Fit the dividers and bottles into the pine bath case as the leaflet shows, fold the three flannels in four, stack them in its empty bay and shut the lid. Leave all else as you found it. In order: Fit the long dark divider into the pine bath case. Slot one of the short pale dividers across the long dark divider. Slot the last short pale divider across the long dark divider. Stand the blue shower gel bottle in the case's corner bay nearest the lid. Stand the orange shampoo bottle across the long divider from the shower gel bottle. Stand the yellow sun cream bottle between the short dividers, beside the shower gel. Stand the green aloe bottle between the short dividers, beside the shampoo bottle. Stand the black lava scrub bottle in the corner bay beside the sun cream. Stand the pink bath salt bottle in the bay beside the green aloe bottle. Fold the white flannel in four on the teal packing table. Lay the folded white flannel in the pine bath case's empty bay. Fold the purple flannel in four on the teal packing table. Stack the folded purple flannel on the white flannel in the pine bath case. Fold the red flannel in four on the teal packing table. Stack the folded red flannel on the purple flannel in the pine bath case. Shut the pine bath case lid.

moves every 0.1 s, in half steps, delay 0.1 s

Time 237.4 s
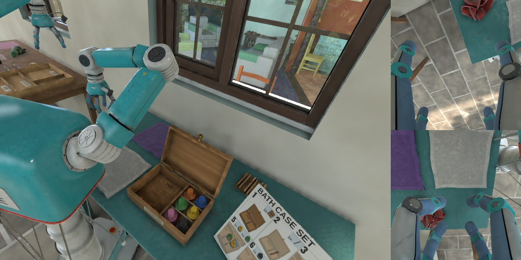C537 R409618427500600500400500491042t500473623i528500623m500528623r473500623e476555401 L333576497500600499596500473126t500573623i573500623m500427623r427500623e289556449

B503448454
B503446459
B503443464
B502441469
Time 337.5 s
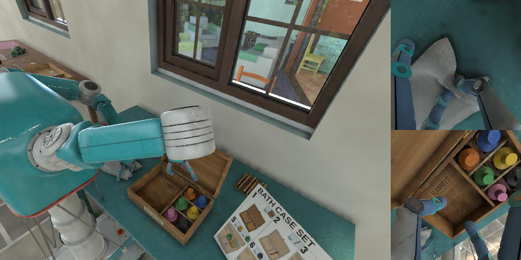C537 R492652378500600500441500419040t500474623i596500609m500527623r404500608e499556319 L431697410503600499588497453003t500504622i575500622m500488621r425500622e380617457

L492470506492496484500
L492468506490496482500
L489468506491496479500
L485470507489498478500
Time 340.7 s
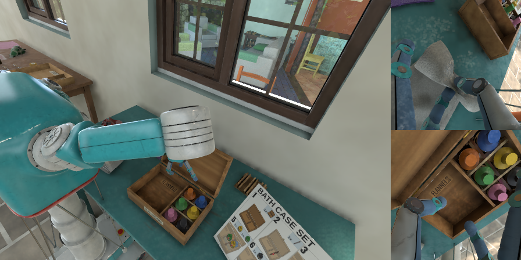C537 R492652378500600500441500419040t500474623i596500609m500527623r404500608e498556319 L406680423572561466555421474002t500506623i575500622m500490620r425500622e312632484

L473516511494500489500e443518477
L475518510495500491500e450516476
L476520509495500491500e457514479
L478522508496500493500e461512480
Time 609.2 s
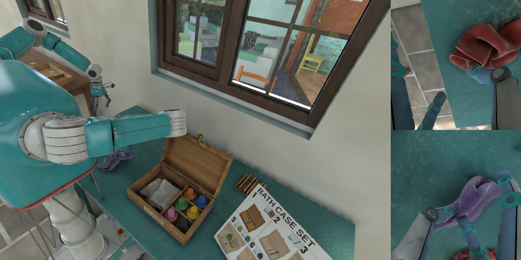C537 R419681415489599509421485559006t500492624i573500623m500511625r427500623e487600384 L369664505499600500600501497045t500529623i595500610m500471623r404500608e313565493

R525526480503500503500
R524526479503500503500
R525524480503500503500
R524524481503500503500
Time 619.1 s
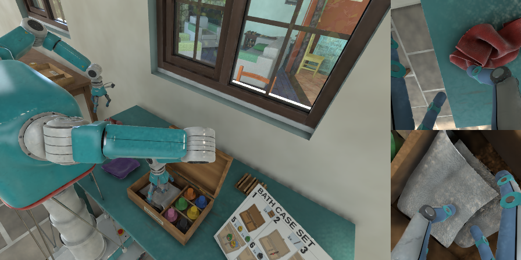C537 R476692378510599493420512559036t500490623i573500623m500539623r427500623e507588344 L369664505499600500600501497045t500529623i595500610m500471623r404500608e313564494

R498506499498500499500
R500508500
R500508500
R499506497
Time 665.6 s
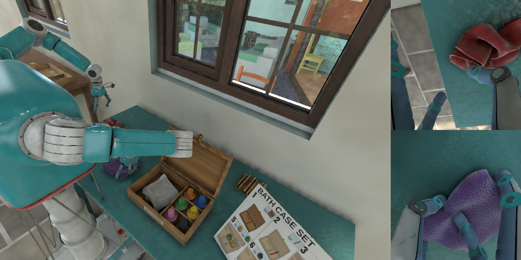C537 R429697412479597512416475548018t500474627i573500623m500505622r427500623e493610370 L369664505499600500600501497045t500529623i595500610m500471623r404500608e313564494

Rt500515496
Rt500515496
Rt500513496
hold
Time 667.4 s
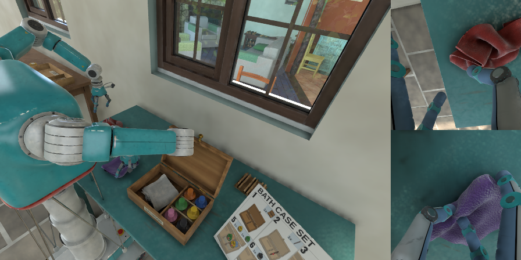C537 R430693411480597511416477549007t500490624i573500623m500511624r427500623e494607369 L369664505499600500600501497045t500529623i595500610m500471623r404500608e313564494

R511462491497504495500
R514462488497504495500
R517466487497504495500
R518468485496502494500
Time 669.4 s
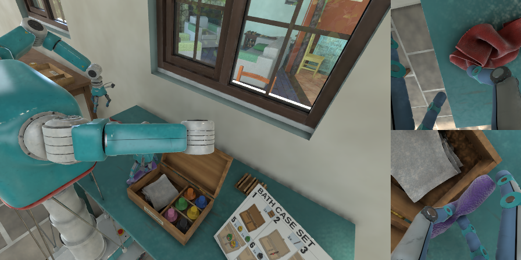C537 R456672391496600502419496559007t500490624i573500623m500511624r427500623e506584349 L369664505499600500600501497045t500529623i595500610m500471623r404500608e313564494

R531502474499502497500
R530502474497502497500
R526502477497502497500
R523502482499502497500
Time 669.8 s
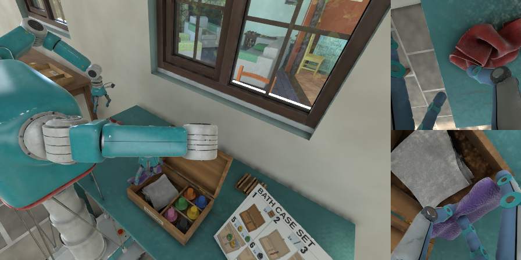C537 R463673386499600500420499560007t500490624i573500623m500511624r427500623e507582342 L369664505499600500600501497045t500529623i595500610m500471623r404500608e313564494

R518502485
R510502489
R506500494
hold
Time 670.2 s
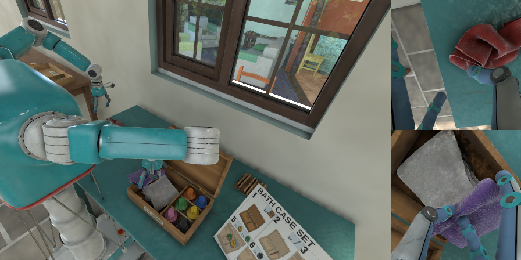C537 R467674383500600500421500561007t500490624i573500623m500511624r427500623e508581338 L369664505499600500600501497045t500529623i595500610m500471623r404500608e313564494

hold
hold
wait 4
R501498496
R504498495
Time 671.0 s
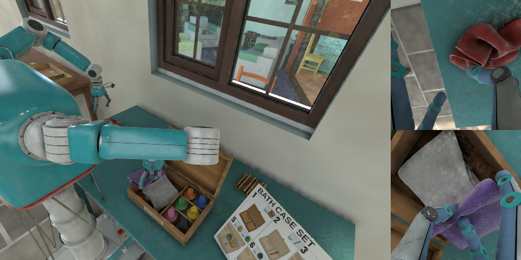C537 R467674383500600500421500561007t500490624i573500623m500511624r427500623e508581338 L369664505499600500600501497045t500529623i595500610m500471623r404500608e313564494

R506500494
R509502490
R513504487499502497500
R516504484
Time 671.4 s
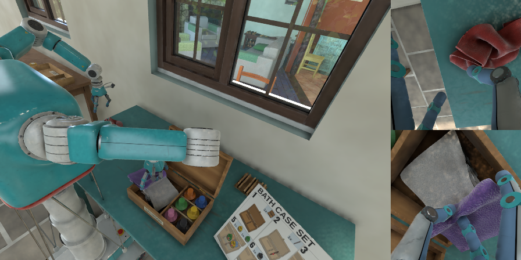C537 R469675382500600500421500561007t500491624i573500623m500511624r427500623e508581336 L369664505499600500600501497045t500529623i595500610m500471623r404500608e313564494

R518504483
R520506483
R520508483502502501500
R518508483
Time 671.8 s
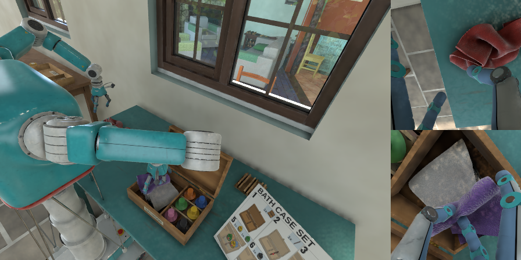C537 R473677378501600499421501561007t500491624i573500623m500511624r427500623e508580332 L369664505499600500600501497045t500529623i595500610m500471623r404500608e313564494

R518508483500502500500
R518510483
R520512483
R518512485501502498500
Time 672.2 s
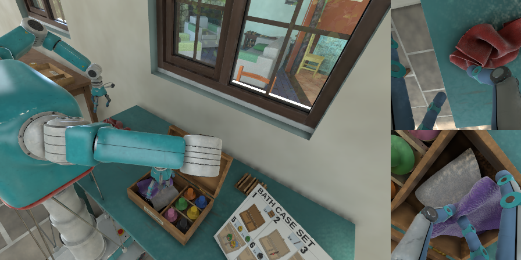C537 R477679375500600499422501562007t500491624i573500623m500511624r427500623e508580328 L369664505499600500600501497045t500529623i595500610m500471623r404500608e313564494

R517510487
R515510486500502500500
R513508487
R509506490
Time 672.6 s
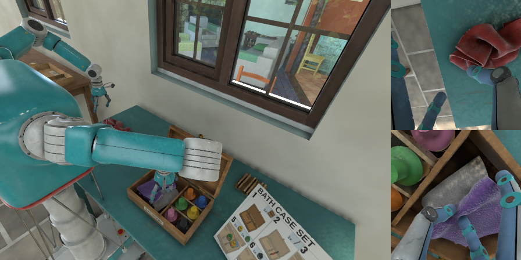C537 R481682372500600500423501563007t500491624i573500623m500511624r427500623e507580325 L369664505499600500600501497045t500529623i595500610m500471623r404500608e313564494

R506504494
R503502497
hold
hold
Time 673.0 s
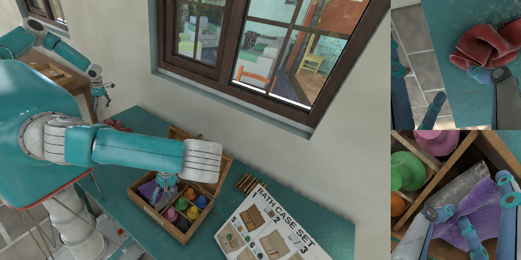C537 R482683371500600500423501563007t500491624i573500623m500511624r427500623e507581324 L369664505499600500600501497045t500529623i595500610m500471623r404500608e313564494

hold
R501500498
R501504498
R503508497
R504512495
R504510495
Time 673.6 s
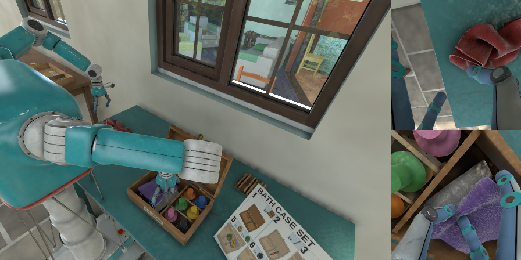C537 R483685371500600500423501563007t500491624i573500623m500511624r427500623e507581324 L369664505499600500600501497045t500529623i595500610m500471623r404500608e313564494

R503506497
hold
hold
R498498499
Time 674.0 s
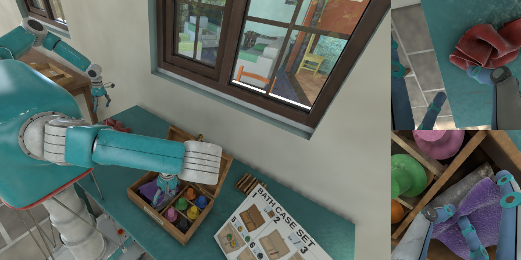C537 R483687371500600500423501563007t500491624i573500623m500511624r427500623e507582324 L369664505499600500600501497045t500529623i595500610m500471623r404500608e313564494

hold
Rt500496499m500506500
Rt500493499
Rt500493499
Rt500492499m500506500
Rt500490500m500506500
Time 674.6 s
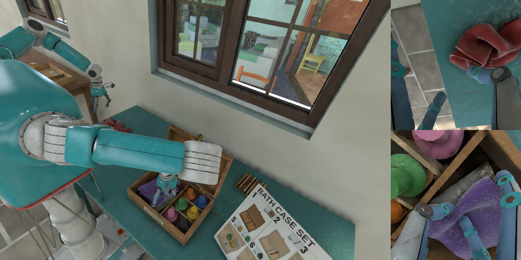C537 R483687371500600500423501563017t500485623i573500623m500515624r427500623e507583324 L369664505499600500600501497045t500529623i595500610m500471623r404500608e313564494

Rt500489500m500506499
Rm500506499
Rm500506499
Rt500498500m500507500
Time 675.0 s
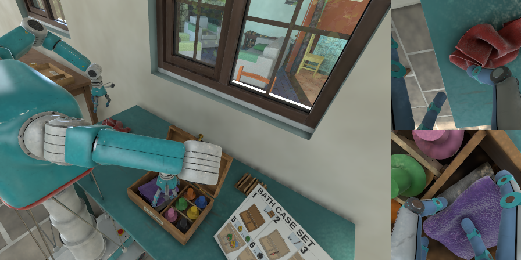C537 R483687371500600500423501563034t500474623i573500623m500521623r427500623e507583324 L369664505499600500600501497045t500529623i595500610m500471623r404500608e313564494

Rm500508500
Rm500507500
hold
hold
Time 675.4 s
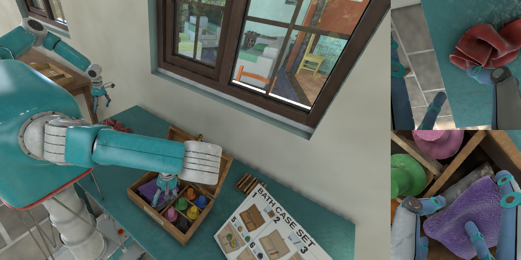C537 R483687371500600500423501563044t500472623i573500623m500529623r427500623e507583324 L369664505499600500600501497045t500529623i595500610m500471623r404500608e313564494

hold
R500494500502502501500
R498488499e501488503
R498482499500500500500e500484500
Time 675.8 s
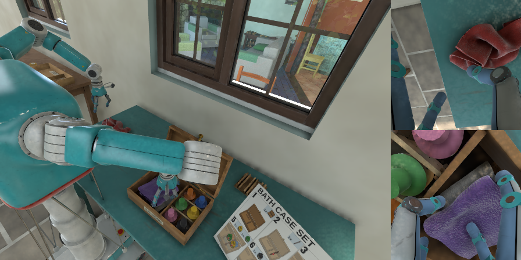C537 R484686371500600500423500564046t500472623i573500623m500532623r427500623e507582324 L369664505499600500600501497045t500529623i595500610m500471623r404500608e313564494

R498474499
R496466499
R496458501
R493454502502498501500
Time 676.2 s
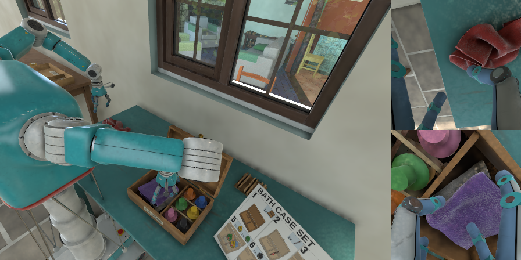C537 R483681371500600500423500564047t500472623i573500623m500532623r427500623e507579323 L369664505499600500600501497045t500529623i595500610m500471623r404500608e313565493

R488452505
R485452506499496502500
R485454506
R484456505500496500500
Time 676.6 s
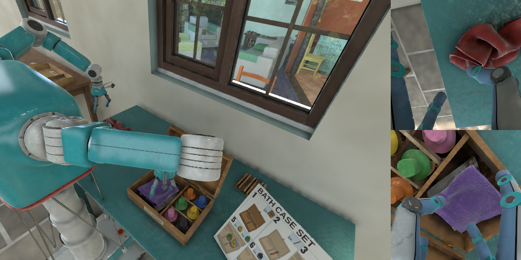C537 R481671372499600500422499562047t500472623i573500623m500532623r427500623e506573320 L369664505499600500600501497045t500529623i595500610m500471623r404500608e313565493

R484458505
R486466504500496500500
R488472505
R491480503
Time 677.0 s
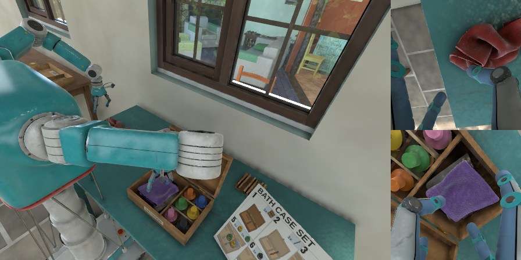C537 R478663373500600500420499560047t500472623i573500623m500532623r427500623e506570319 L369664505499600500600501497045t500529623i595500610m500471623r404500608e313565493

R495488503
R498494499
hold
hold
E502500
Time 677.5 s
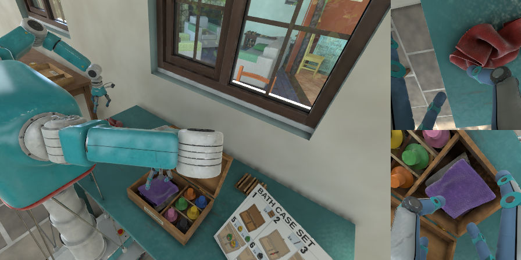C537 R477661374499600500420499560047t500472623i573500623m500532623r427500623e505569319 L369664505499600500600501497045t500529623i595500610m500471623r404500608e313565493

E517500
E545500
E579500
E610500
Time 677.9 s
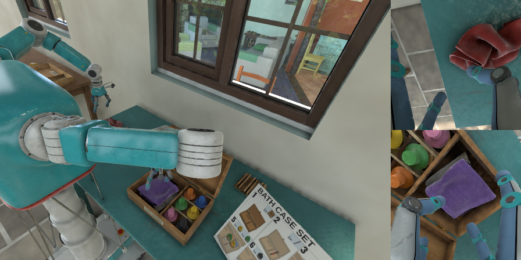C537 R477661374499600500420499560047t500472623i573500623m500532623r427500623e505569319 L369664505499600500600501497045t500529623i595500610m500471623r404500608e313565493

E630500
E637500
E630500
E608500
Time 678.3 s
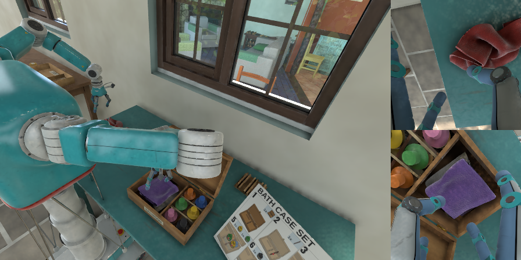C537 R477661374499600500420499560047t500472623i573500623m500532623r427500623e505569319 L369664505499600500600501497045t500529623i595500610m500471623r404500608e313565493

E575500
hold
hold
hold
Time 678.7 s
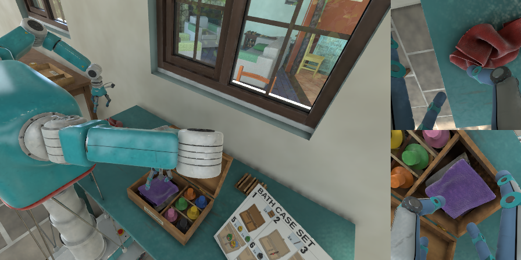C537 R477661374499600500420499560047t500472623i573500623m500532623r427500623e505569319 L369664505499600500600501497045t500529623i595500610m500471623r404500608e313565493

hold
hold
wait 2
L502502499499498498500t500495500i501500499m500505500
L504508499501496496500
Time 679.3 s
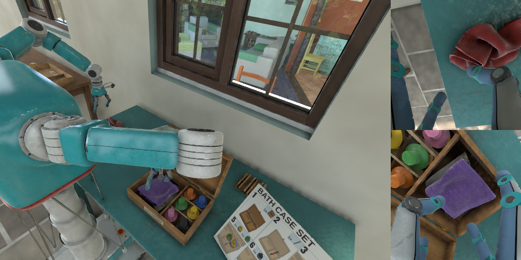C537 R477661374499600500420499560047t500472623i573500623m500532623r427500623e505569319 L369664505499600500600501498045t500529623i595500610m500471623r404500608e313565493

L506518500502494493500
L510526499501490489500t500495498m500509497r501500501
L515538500500486485500t500499500i502500498m500501500r500500499
L519546501501484483500i503500497r500500499
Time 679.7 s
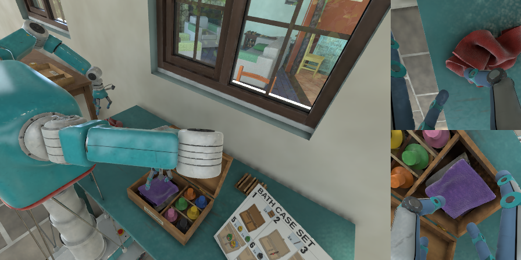C537 R477661374499600500420499560047t500472623i573500623m500532623r427500623e505569319 L371669505506600500600494504032t500523622i594500610m500478622r404500609e313567494

L519550501502486485500r499500499
L519550501502490487500
L515542502502492491500r500500501
L511532501r501500501
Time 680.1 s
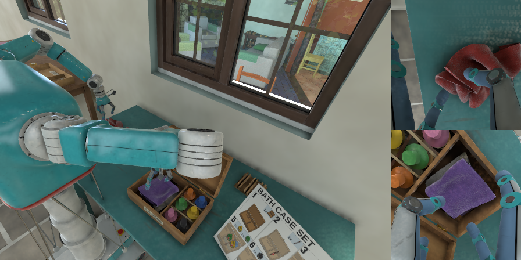C537 R477661374499600500420499560047t500472623i573500623m500532623r427500623e505569319 L375680505516599502598484513034t500524623i594500610m500476623r403500608e315575495

L506520500499498498500
L504512499
hold
L499500498
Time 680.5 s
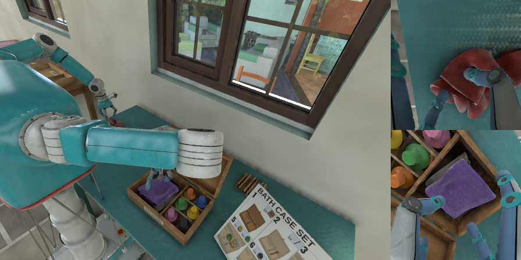C537 R477661374499600500420499560047t500472623i573500623m500532623r427500623e505569319 L377684506517599502597483515034t500524623i594500610m500476623r404500609e317579495

hold
hold
L498500501
L498506501502500499500
L498514499
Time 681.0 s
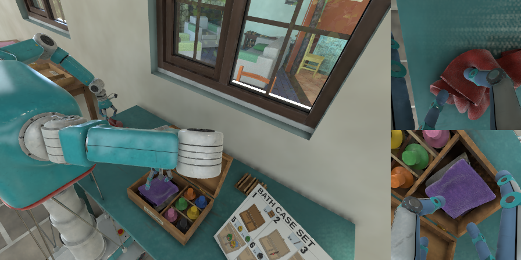C537 R477661374499600500420499560047t500472623i573500623m500532623r427500623e505569319 L377685506517599502597483514034t500524623i594500610m500476623r404500609e318580495

L498520499e515510500
L499522498e515516500
L500520500e508520500
L498516499e502518499
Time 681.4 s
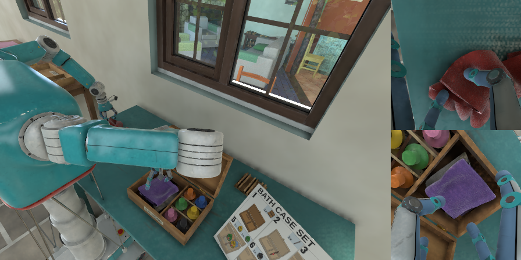C537 R477661374499600500420499560047t500472623i573500623m500532623r427500623e505569319 L377690506517598503597483514034t500524623i594500610m500476623r404500609e320582495

L498510499e502510499
Le502502499
hold
L500496500
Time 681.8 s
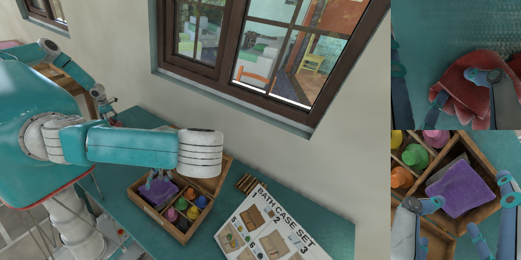C537 R477661374499600500420499560047t500472623i573500623m500532623r427500623e505569319 L376692506517598503597482514034t500524623i594500610m500476623r404500609e320585495

hold
Lt500496500i502500498m500504500
Lt500495500m500505500
Lm500505500
Lt500495500m500505500
Lt500495500m500505500
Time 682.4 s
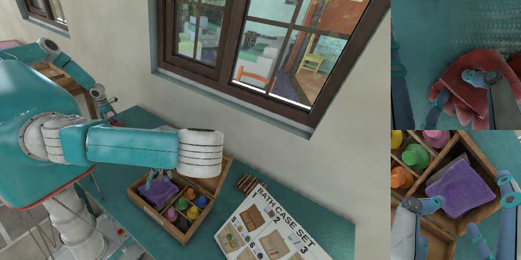C537 R477661374499600500420499560047t500472623i573500623m500532623r427500623e505568319 L377692506517598503597483514026t500520623i594500611m500480623r404500609e320584495

Lt500495500m500505500
Lt500495500m500505500
Lt500495500m500505500
Lt500495500m500506500
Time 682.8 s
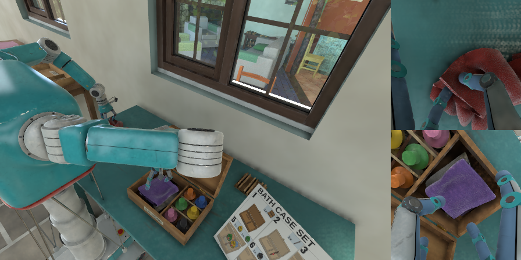C537 R477661374499600500420499560047t500472623i573500623m500532623r427500623e505568319 L377692506517598503597483514016t500514623i594500611m500485623r404500609e320584495

Lt500495500m500506500
Lt500495500m500506500
Lt500495500m500506499
Lt500495500m500507499
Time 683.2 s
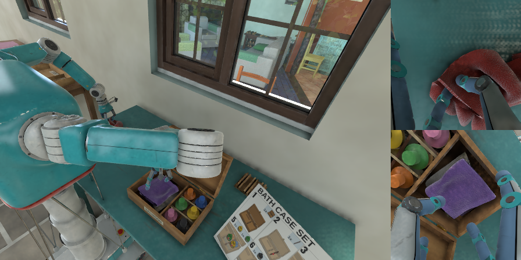C537 R477661374499600500420499560047t500472623i573500623m500532623r427500623e505568319 L377692506517598503597483514005t500509623i594500611m500490624r404500609e320584495

Lt500494499m500509501
Lt500492499
Lt500492496m500513496
Lt500483490i500500499m500526484r503500503
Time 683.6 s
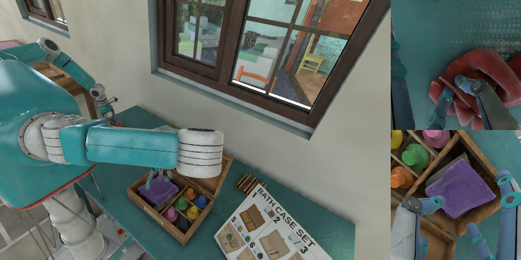C537 R477661374499600500420499560047t500472623i573500623m500532623r427500623e505568319 L377692506517598503597483514002t500507625i594500611m500491628r404500609e320584495

Lt500475482i498500502m500539472r505500504
Lt500472480i495500504m500543468r505500504
Li495500504m500542468r505500504
Li495500504r505500504
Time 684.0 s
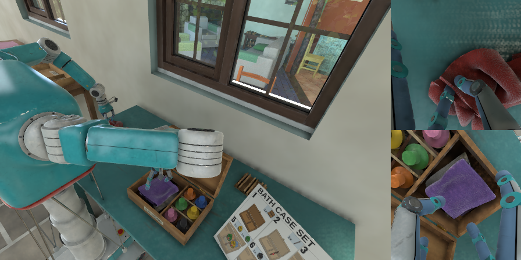C537 R477661374499600500420499560047t500472623i573500623m500532623r427500623e505568319 L377692506517598503597483514000t500507625i591500613m500493628r408500612e320584495

Li496500503r506500504
Li497500502r506500504
Lr506500504
Lr506500503
